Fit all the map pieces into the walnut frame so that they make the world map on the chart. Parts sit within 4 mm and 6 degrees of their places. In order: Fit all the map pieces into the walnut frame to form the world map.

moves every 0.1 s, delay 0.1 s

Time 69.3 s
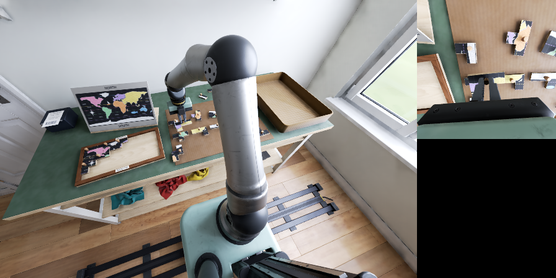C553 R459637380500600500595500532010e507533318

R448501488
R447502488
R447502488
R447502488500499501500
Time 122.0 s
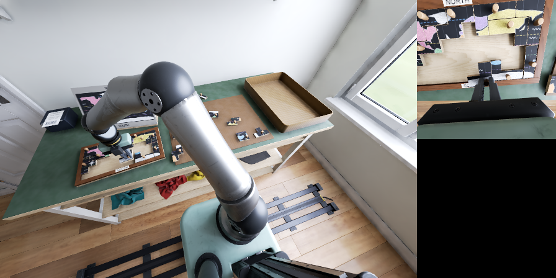C553 R405645330500600500594500534011e478539307

R500508500500500500500
R500504500
hold
hold
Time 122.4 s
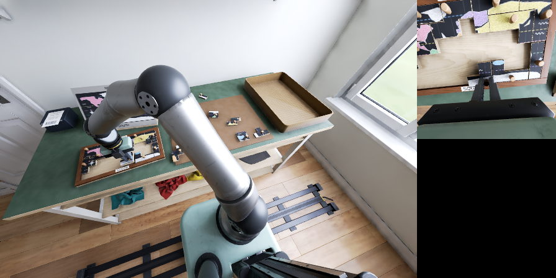C553 R404648330500600500594500534011e477540308

hold
R501502500500501500500
R501504500
R501506500
R500506500
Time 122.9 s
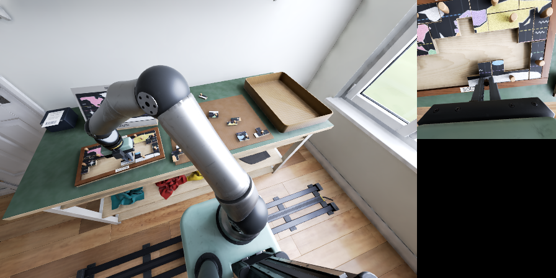C553 R405649330500600500594500533011e477540308

R501505499
R502504499
hold
R500501500
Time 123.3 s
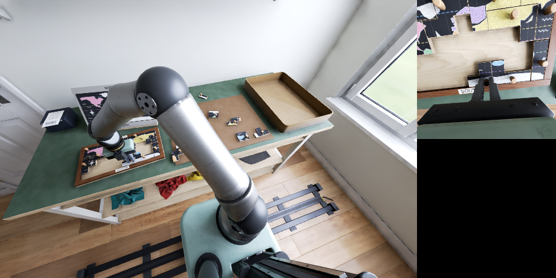C553 R405651329500600500594500534011e477541308

hold
hold
R500501500500500500510
R500501500500500500508
hold
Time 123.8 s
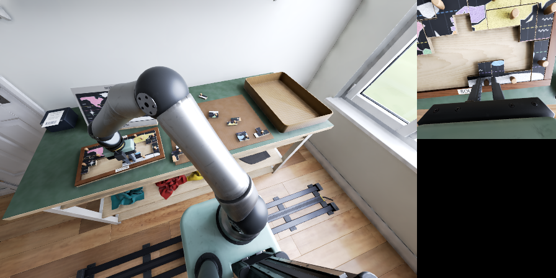C553 R405651329500600500594500533019e477541308

hold
R500493500e504498502
R500482500
R504477505499496500509
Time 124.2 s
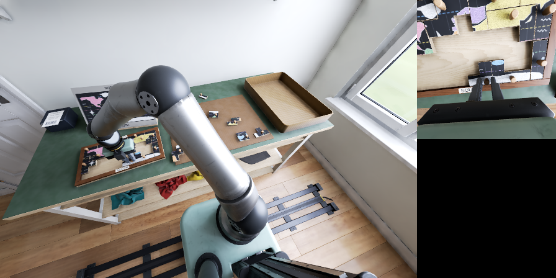C553 R405648330500600500594500533019e478540308

R508478512497489499500
R515483522495484498500
R519488530495482497500
R522493535496482497500
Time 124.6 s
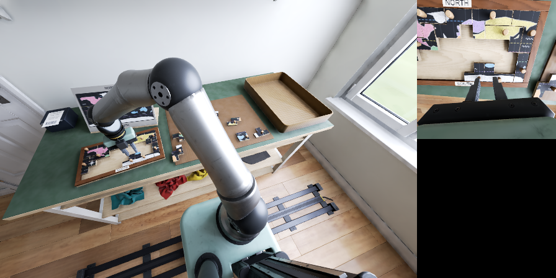C553 R411640339503600495585500553028e484539313

R523496536496482497500
R524497537496482496500
R524498537496482496500
R524499536497482496500
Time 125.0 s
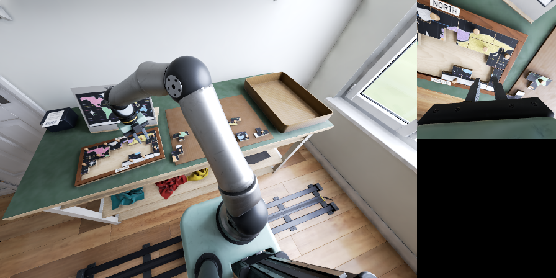C553 R422638355510599490566501575028e489543322

R524498537498482496500
R523498537498482495500
R524499537498482495500
R524499537498482495500
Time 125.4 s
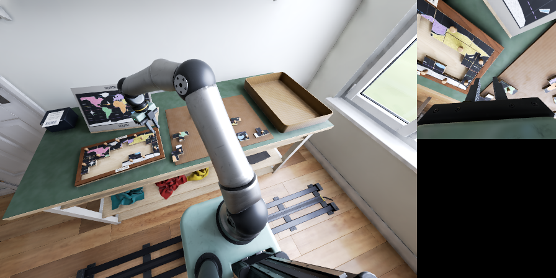C553 R433637371520598491543500590028e491548329

R524499538498482495500
R523499537499482495500
R524500538499482495500
R524500538500482495500
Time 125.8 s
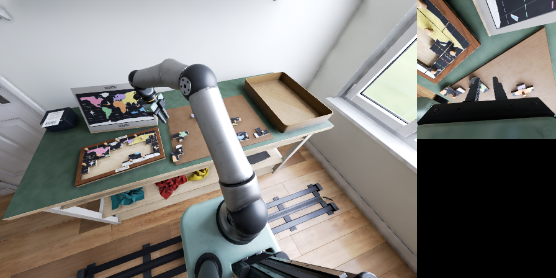C553 R444637388529596495516501599028e492554336

R523500538500482495500
R523499538501482495500
R523500539501482495500e506512512
R523501539501482495500
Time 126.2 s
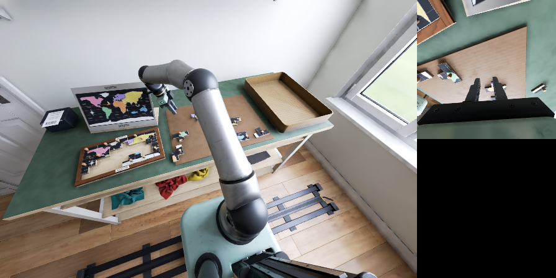C553 R454637406536593504488500599028e494559341

R523501539502482495500
R522501538502482495500
R523501539502482495500
R522501540503482495500
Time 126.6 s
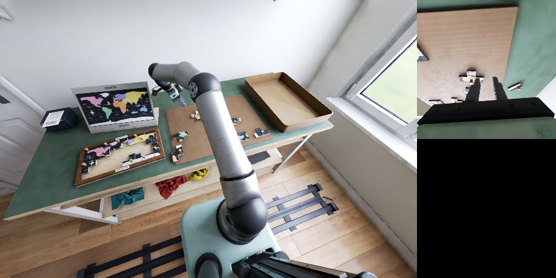C553 R465637423541590517461501592028e497564345

R522501539503482496500
R522502539503482496500
R521502540504482496500
R521502539504482496500
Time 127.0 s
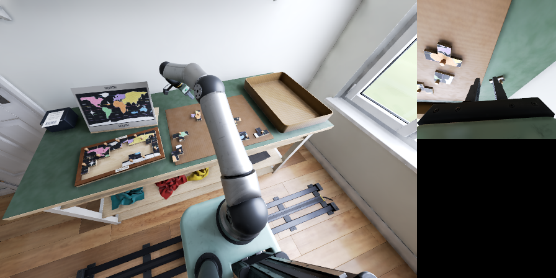C553 R475638441540586532437500578028e501568349

R521502539504482497500
R518502534504483497500
R511501525504485498500
R506502514503490499500
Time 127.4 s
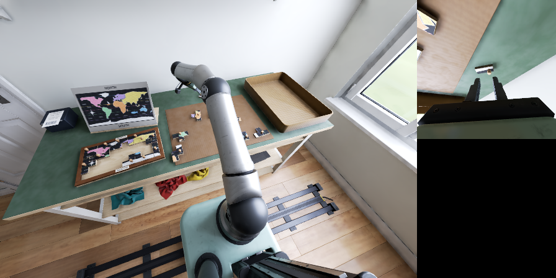C553 R482639455534582546419501559028e506571352

R502505505
R500507501501499500500
R500506500
R500503500
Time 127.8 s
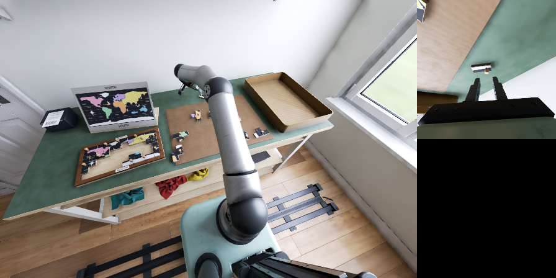C553 R483641457532581548417500556028e507571352

R500502500
R500501500
hold
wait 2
R505516509
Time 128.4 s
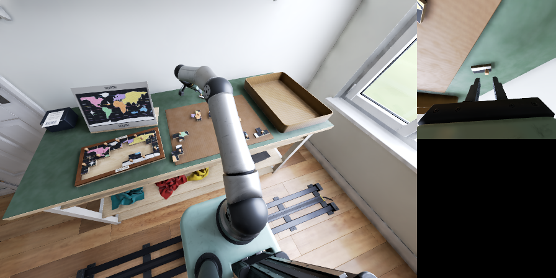C553 R483642457532581548417500556028e507571352

R510530518
R509527516
R505513508
R502505503
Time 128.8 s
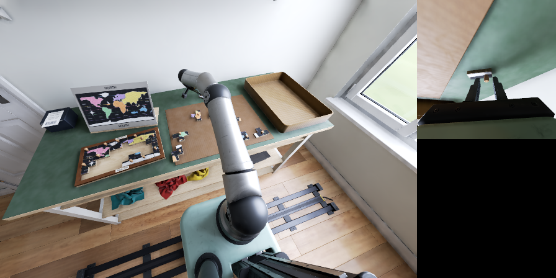C553 R486651463532581548417500556028e507581356

hold
hold
R500499500500500500472
R500500500
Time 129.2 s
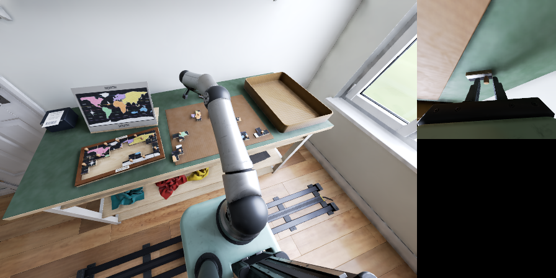C553 R487652463532581548417500556028e507581356

hold
hold
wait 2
R500488500e504497500
R499477498
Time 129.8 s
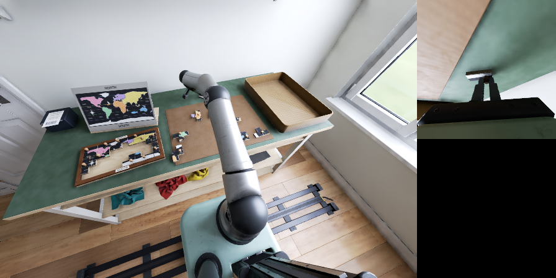C553 R487652463532581548417500556011e507581356

R494474489500497500500
R485479479500494500500
R479482468500494500500
R474485460499494500500
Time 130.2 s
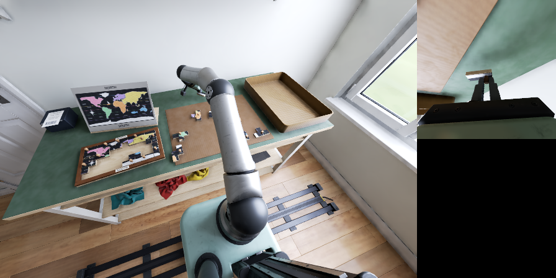C553 R482641456529581550414500551011e509567350

R471490456499494500500
R470496456500494500500
R470499457500493500500
R470498457499493500500
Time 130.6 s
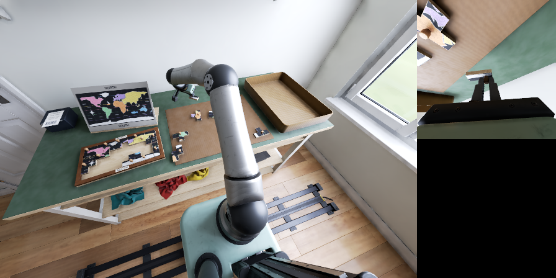C553 R469638437524581553409500542011e507552340

R469498457499494500500e495482483
R469499457499494500500
R469499458499494500500
R468499458500494500500
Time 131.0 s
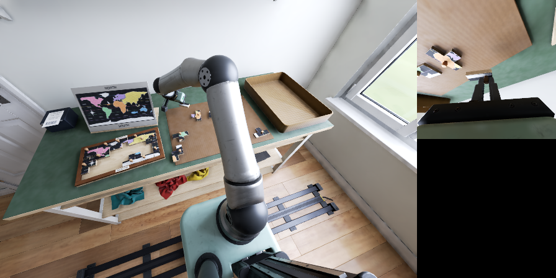C553 R455637418519581555405500533011e504545332

R468499459500493500500
R468499459500493500500
R468499459499494500500
R467499459499494500500
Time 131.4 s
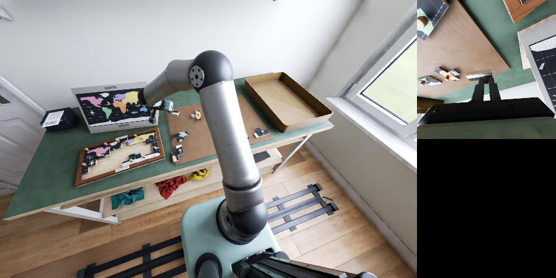C553 R441636399513581557403500523011e498541325

R467500460500493500500
R466500460500493500500e487499491
R466500460500494500500
R466501461500494500500
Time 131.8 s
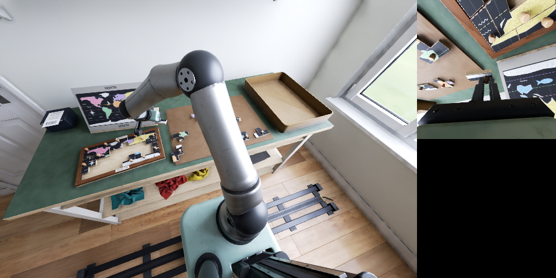C553 R426636381507581558401500512011e492540320

R464500461500493500500
R465500461500493500500
R465501461500494500500
R464502462500494500500
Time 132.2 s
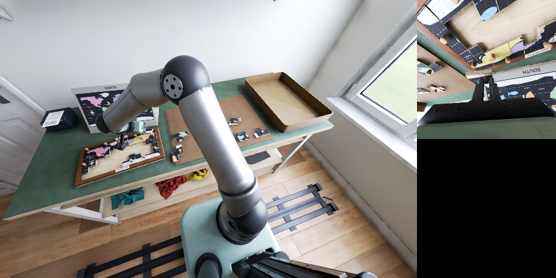C553 R412636366502581558400500503011e486540316

R464502462499493500500
R464501462500493500500
R463501462500493500500e477513493
R462502463500493500500e477514493
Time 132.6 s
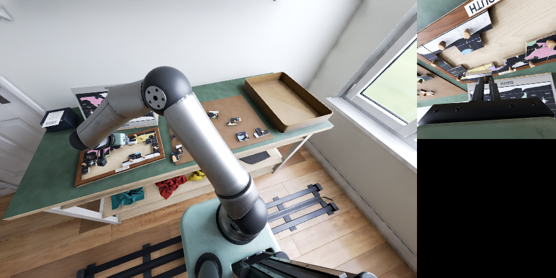C553 R396637348496581558400500493011e476544312

R463502464500494500500e475515490
R462502463500494500500
R461502463500493501500
R461503464500493501500
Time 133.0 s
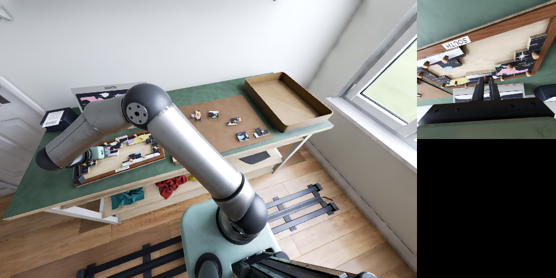C553 R376638330490582557402500482011e462552306

R461504464500493500500
R463507466500493500500
R471510474500494501500
R481513483500495501500
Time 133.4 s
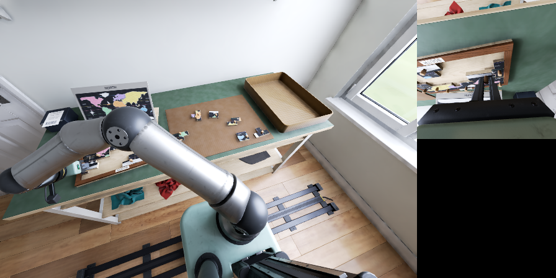C553 R361640316485582556404500473011e453560300

R491513492
R497511498
R500507500
R500504500
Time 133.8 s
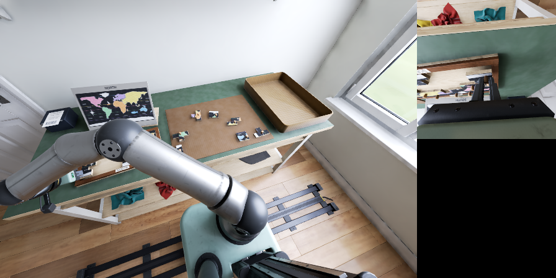C553 R356646311482582555405500469011e449565298

R500502500
R500502500
Re500502503
hold
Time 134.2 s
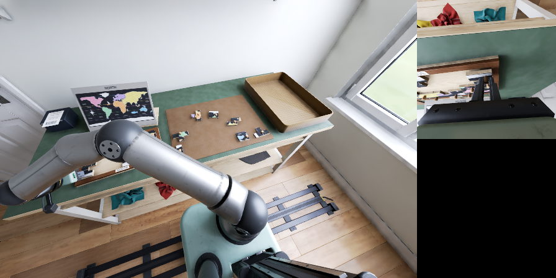C553 R356647311482582555405500469011e449565298

hold
hold
R501502501
R501503502
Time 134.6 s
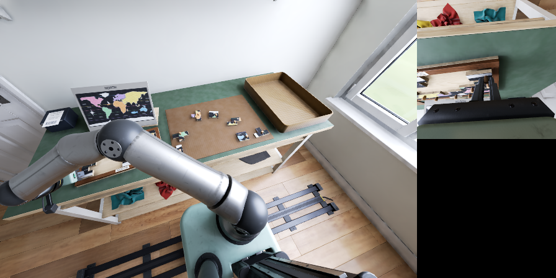C553 R356647311482582555405500469011e449566298

R500505502
R500506501
R500506500
R500504499
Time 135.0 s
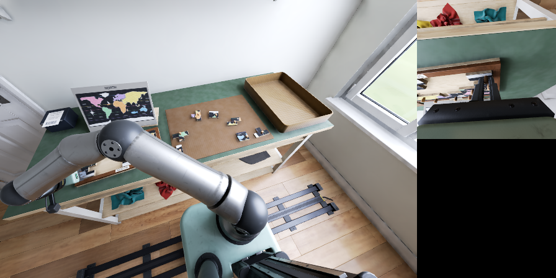C553 R356649312482582555405500469011e448567299

R500502500
R500501500
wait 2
R500500500500500500510
R500500500500500500508
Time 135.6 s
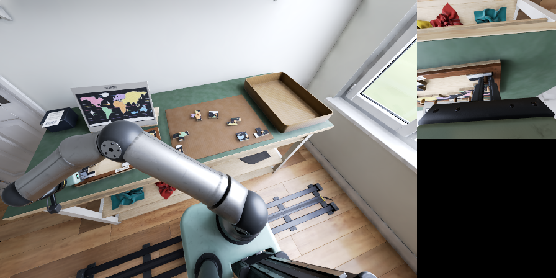C553 R356650312482581555405500469011e448567299

hold
hold
R500494500
R500483500
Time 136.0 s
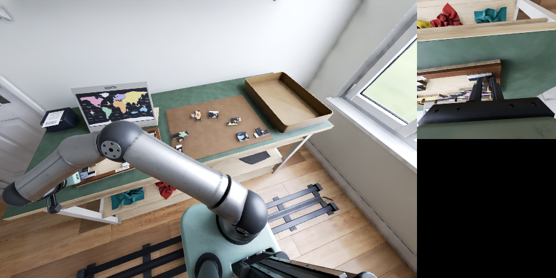C553 R356649312482581555405500469019e448566299

R506478502498501499509
R517482505496503498500
R530488509494504498500
R541493512493504498500
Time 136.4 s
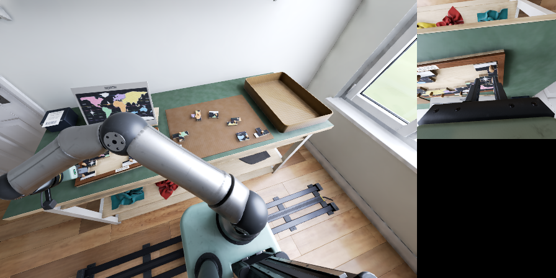C553 R364641314485585551404500472028e455559302

R547496515492503498500e535473523
R548497514492503498500e536476522
R548498515493504498500e536477518
R548499515492504498500
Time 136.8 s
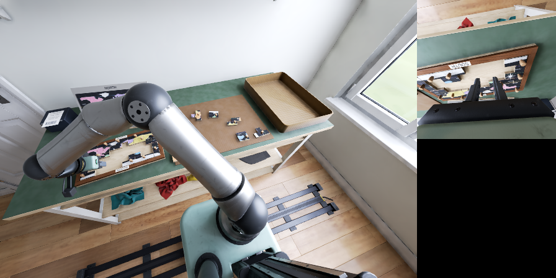C553 R385639320490590542403500477028e471547311

R548499515492504498500
R548499514492504498500
R548500514492504498500
R548501515492504498500
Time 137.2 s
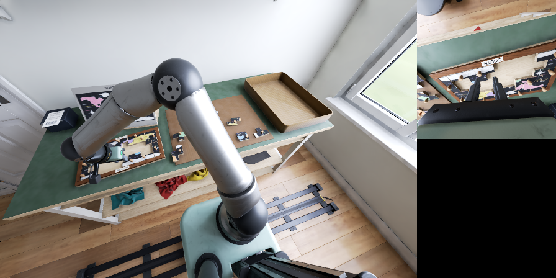C553 R404639326494594533402499483028e484540314

R547501515493504498500
R547501515493504498500
R547502514492503499500e537490504
R547502514492503499500e537492503
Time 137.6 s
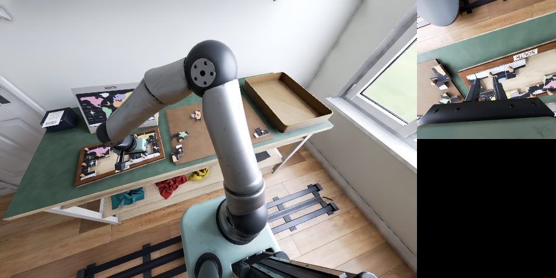C553 R428640333497598521401500489028e504532315

R548503515492504499500e535493500
R547504514492504499500e534494499
R547504514493504499500e533496500
R547504515493504499500e532497500
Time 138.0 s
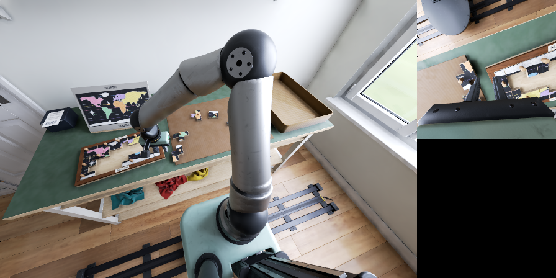C553 R449641339499600510400500495028e520529315

R541504513493503499500
R529503508494503499500
R516505504495502500500
R506508502
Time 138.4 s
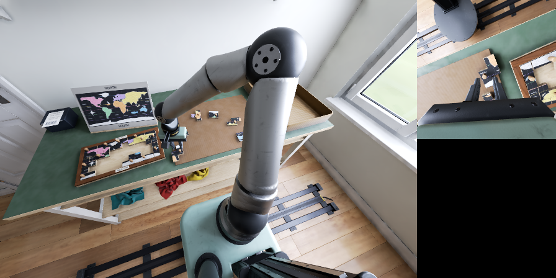C553 R462643343500600501400500499028e528529315

R501508501
R499505499
R500503500
hold
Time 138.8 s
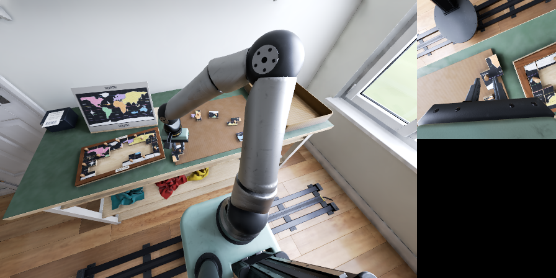C553 R463646343500600500400500499028e529530318

hold
hold
R500507500
R499514500
R499514500
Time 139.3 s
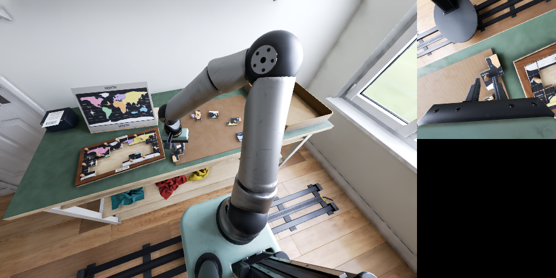C553 R463648344500600500400500499028e528532320

R500511500
hold
hold
hold
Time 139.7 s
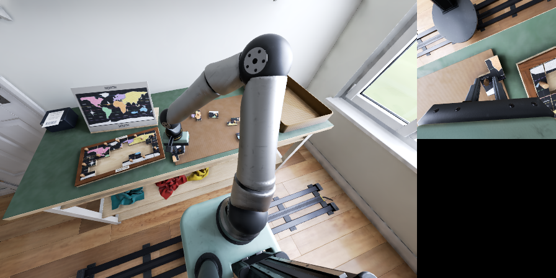C553 R462652344500600500400500499028e527533322

R500500500500500499472
hold
hold
hold
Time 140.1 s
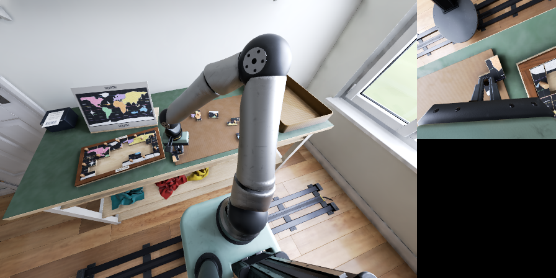C553 R463652344501600500400501499011e526533322

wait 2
R500488500
R500477500500501500500
R497475499500508500500
R492480499500515500500
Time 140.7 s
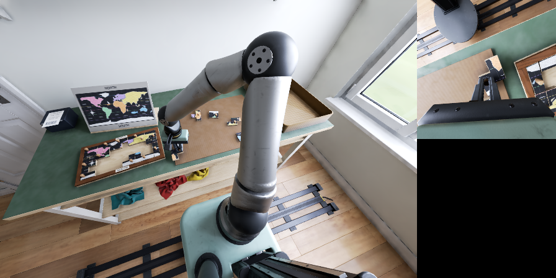C553 R462645344500600500400500501011e528530316

R488487498500518500500
R486492498500519500500
R484496498500518500500
R484498497500518500500
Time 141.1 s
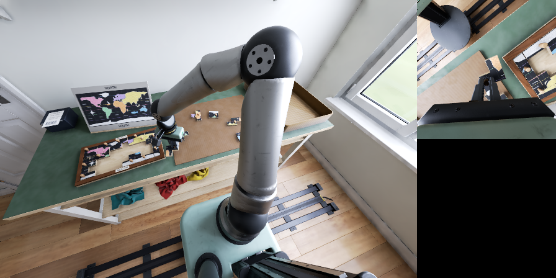C553 R458640343500600500403500526011e525528314

R484498497500518500500
R484498497500518501500
R485498498500518501500
R485498498500518500500
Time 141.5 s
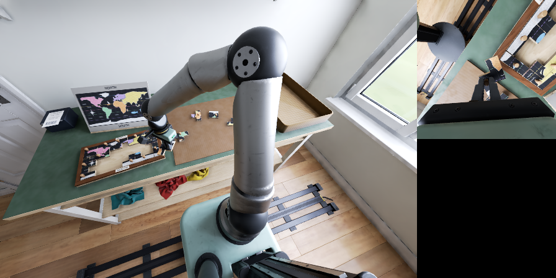C553 R450639341500600500416500555011e518528313

R484498497500518500500
R484499497500518500500
R485499498500518500500
R485499498500518500500
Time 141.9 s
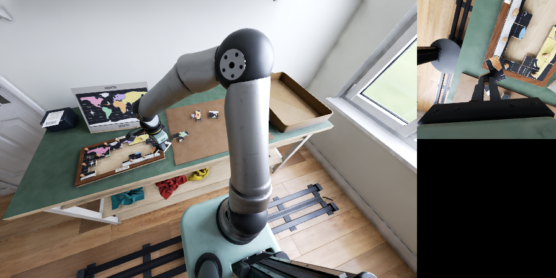C553 R443638341500600500432500574011e513529313

R484499497500518500500
R484499497500518500500
R484499497500518500500
R485500497500518500500
